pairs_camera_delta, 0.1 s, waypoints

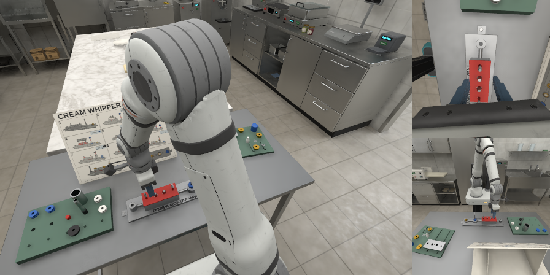R -203 175 703, 0 73 69, -48 -60 64, 48. Base. Camera 715, 0 -73 -68

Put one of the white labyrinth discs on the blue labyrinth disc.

position x=-9 y=+1 z=-3 rotation rx=+0.0 ry=-7.2 rz=-6.7 grip=-10
